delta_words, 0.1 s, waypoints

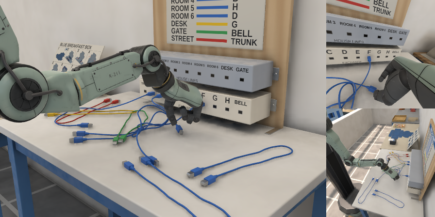R 52 316 986, -7 91 40, 98 -1 18, 15, tips 19 32 148, 20 80 150, 8 52 89, -13 49 79. Base. Camera 366, 0 27 96, 100 2 0

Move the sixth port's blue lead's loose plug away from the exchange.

R left 5 down 17 away 13 tipaway 1 close 1t500499500i500500500m500500500r500500500 B500500500
